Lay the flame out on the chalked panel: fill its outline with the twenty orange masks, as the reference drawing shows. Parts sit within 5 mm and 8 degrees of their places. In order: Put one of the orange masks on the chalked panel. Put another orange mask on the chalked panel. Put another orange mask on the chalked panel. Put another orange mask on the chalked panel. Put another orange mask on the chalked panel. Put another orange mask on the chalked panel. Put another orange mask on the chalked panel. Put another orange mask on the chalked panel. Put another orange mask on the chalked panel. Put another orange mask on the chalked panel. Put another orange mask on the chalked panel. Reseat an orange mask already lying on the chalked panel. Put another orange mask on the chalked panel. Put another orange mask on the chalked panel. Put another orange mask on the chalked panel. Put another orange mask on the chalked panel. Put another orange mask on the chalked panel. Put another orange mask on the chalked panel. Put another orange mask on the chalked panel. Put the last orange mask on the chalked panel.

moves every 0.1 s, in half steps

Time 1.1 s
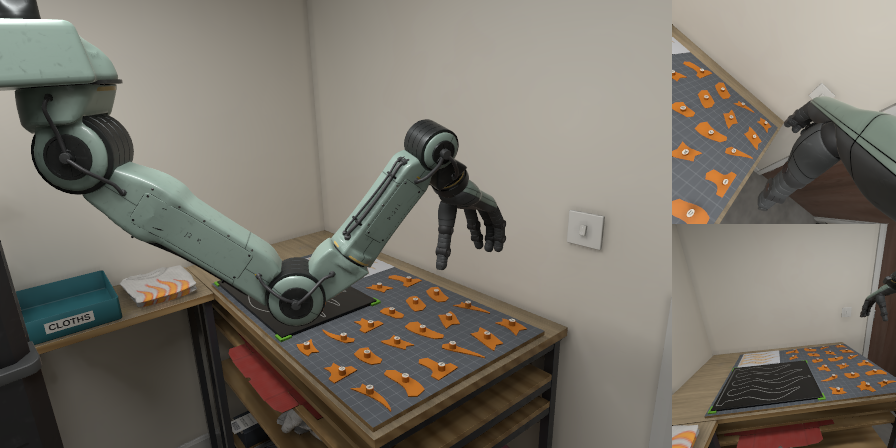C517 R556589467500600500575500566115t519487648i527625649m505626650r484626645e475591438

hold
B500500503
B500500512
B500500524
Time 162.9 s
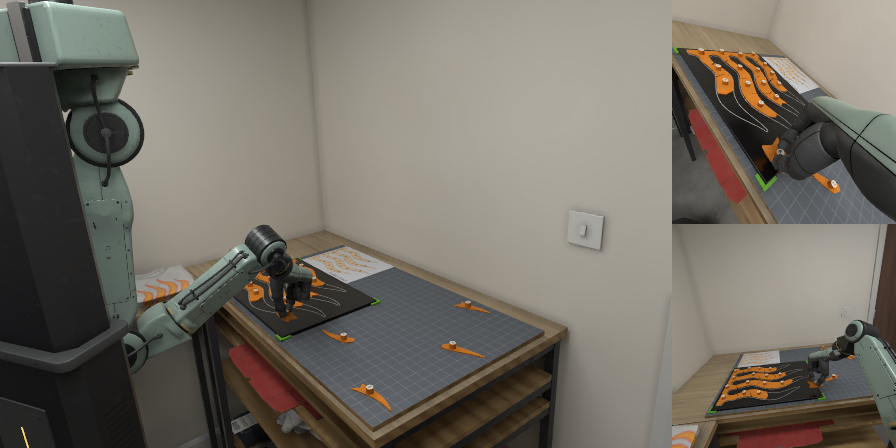C517 R457640520486599509547498588002t519540648i522570650m508552582r487549572e386619447

R449500578502498500500
R447500580
R448502582
R448506584502498501500
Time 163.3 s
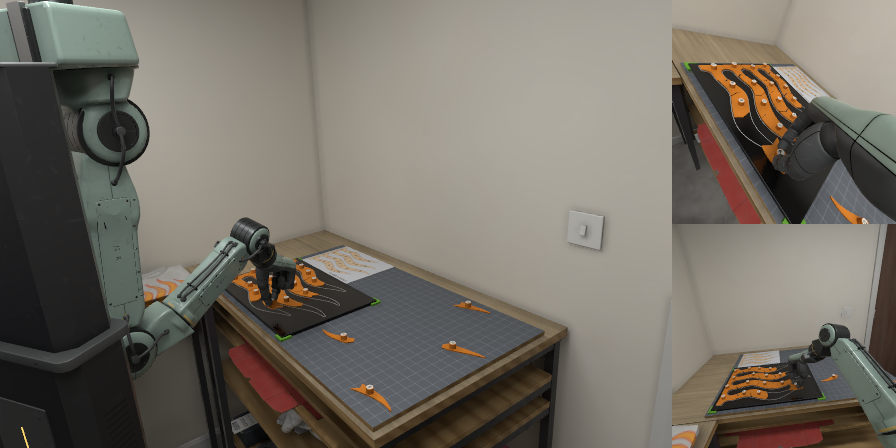C517 R445640537486599509546498589001t519541648i522570650m508552582r487549572e390619445

R448512582
R454520575
R462524558502498500500
R478526536
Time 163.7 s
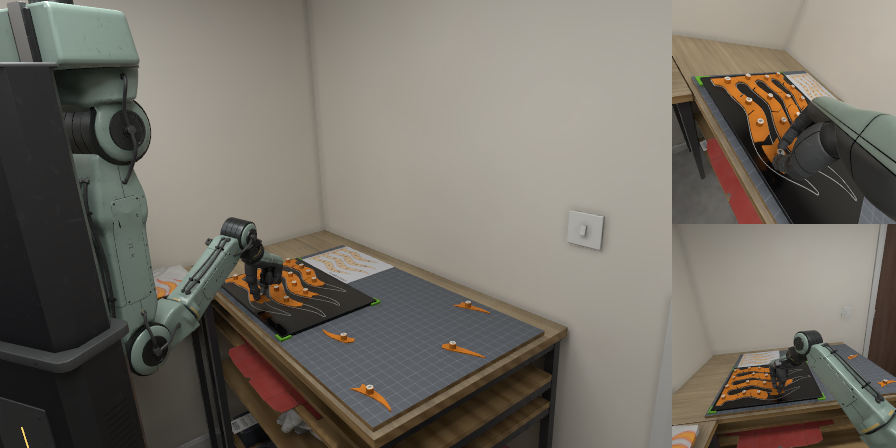C517 R435644553486599509545498589001t519541648i522570650m508552582r487549572e395619448

R492524516
R499518504
R500514500
R500510500
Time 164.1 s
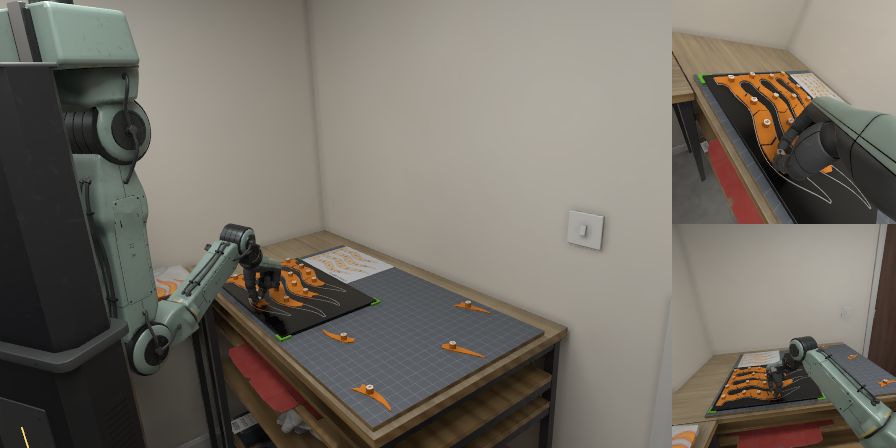C517 R434648555486599510545498589001t519541648i522570650m508552582r487549572e395619448

R500506500
hold
hold
R498500500500504500500t501504500i500497499r500501500
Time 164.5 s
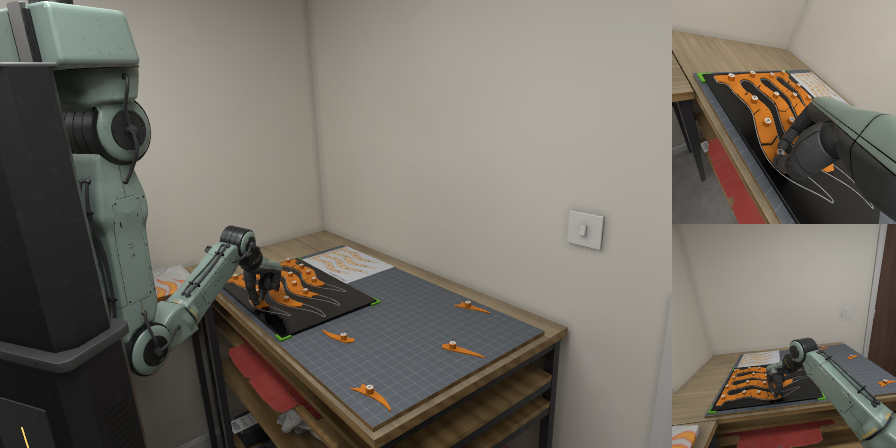C517 R434649555486598510545498589001t519541648i522570650m508552582r487549572e395619448

R496500501500508500500t501503499
Rt500501500i500499500r499500500
Rt500499500i501500500r500499500
Rt500499500i500501500
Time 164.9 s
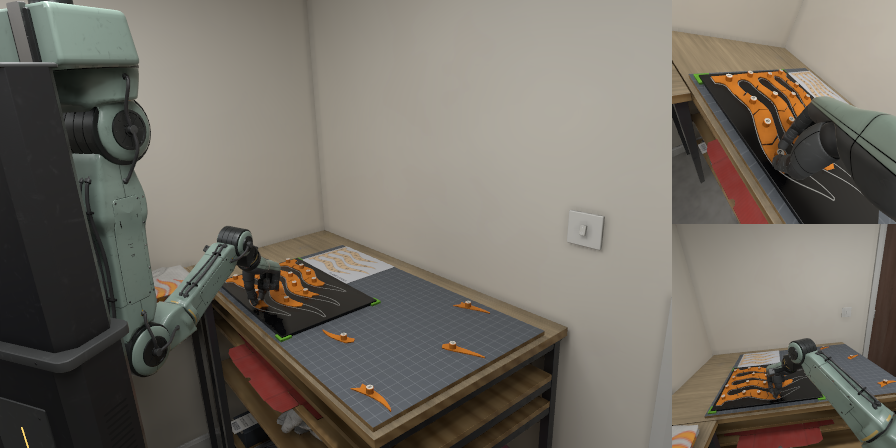C517 R433649555486598510548498588002t519540649i522571650m508552582r486549572e395619447

hold
Rt500499500i499501500
Rt500497500i500503500
Ri500503500
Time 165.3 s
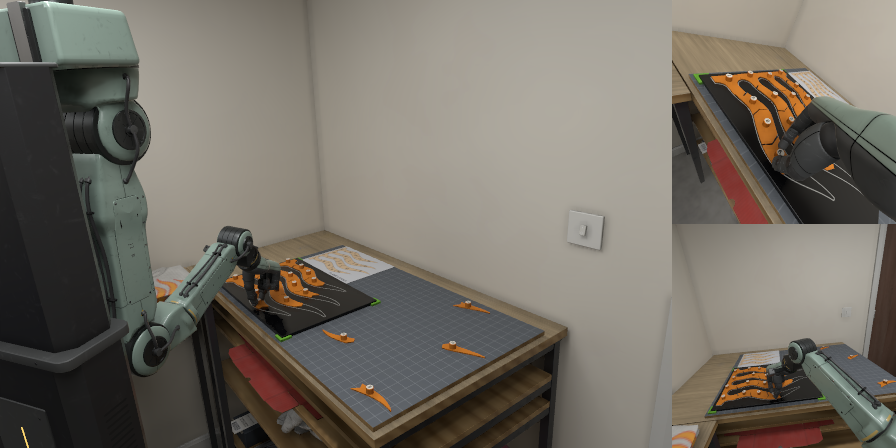C517 R433649555486598510548498588005t519538649i521572650m508552582r487549572e395619447

hold
Rt501500500i499502500m500500503r500500503
Rm500501504r500500505
R500496500m500501504r500500506
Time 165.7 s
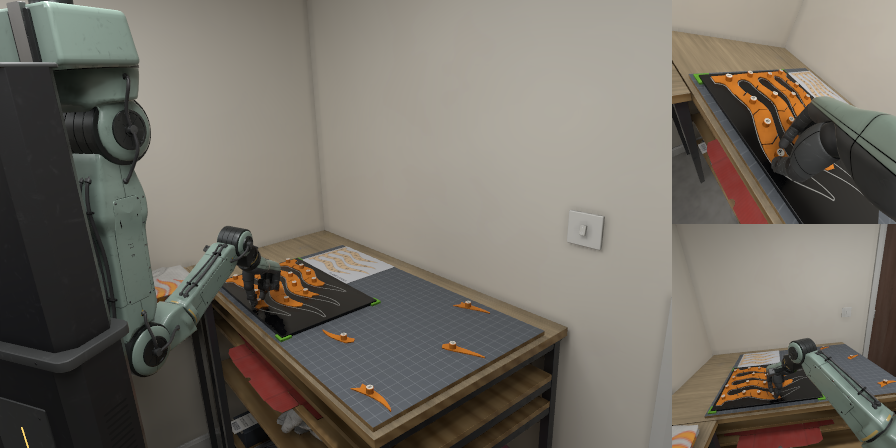C517 R433649555486598510548498588008t520537649i521575650m508552584r487549575e395619447

R500494500t500499500i500501500m500500503
R500490500t500496500i500504500m499500503
R500488500r500500501
R504482499m500500502
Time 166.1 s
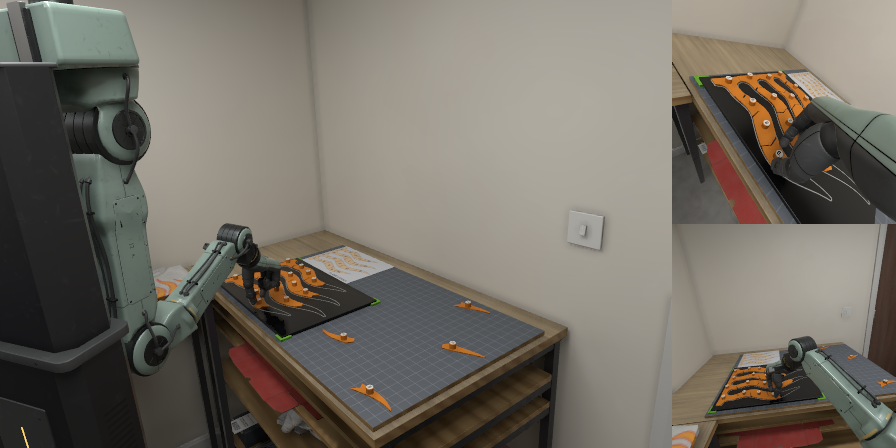C517 R433647555486598510548498588012t520534649i521578650m508553588r487549579e395619448

R512478499500502500500
R534478496500506500500
R558480492500510498500
R587486488497514497500
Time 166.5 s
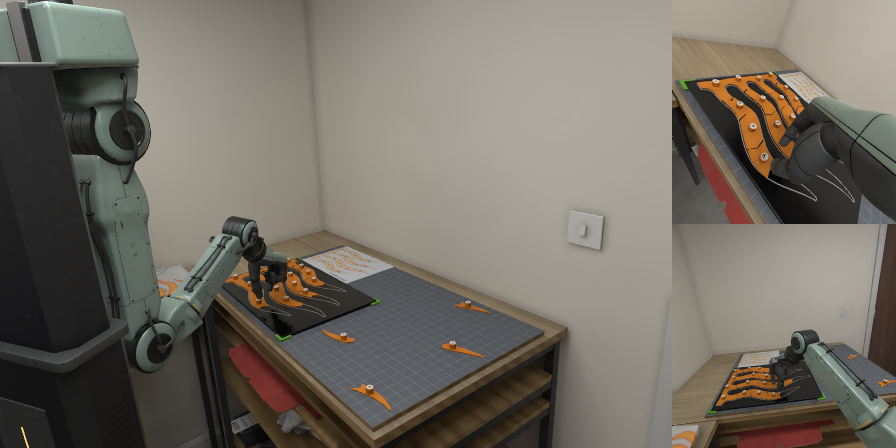C517 R441642554487599511552497586014t520533649i521579650m508553589r487549579e397619451

R611494484497518497500
R623498483497520497500
R626498485497520495500
R628500484497520495500
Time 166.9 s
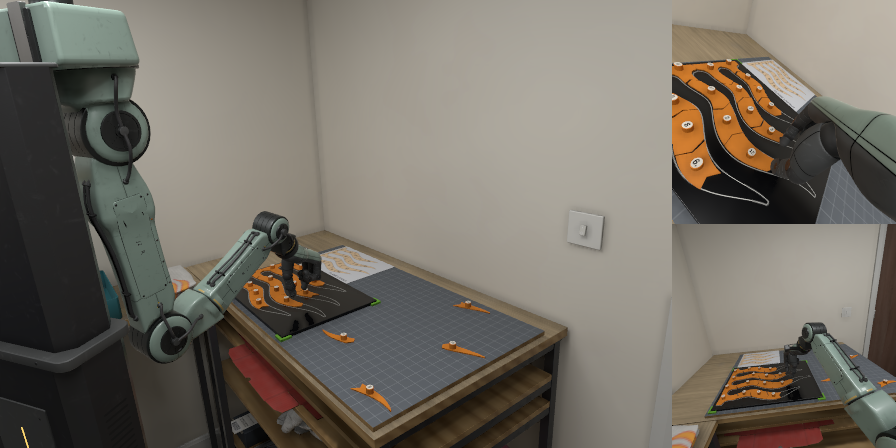C517 R467641551490599511563498578014t520533649i521579650m508553589r487549579e404619460

R627500482497520495500
R627500482497520495500
R628500484497522495500
R628500484497522495500
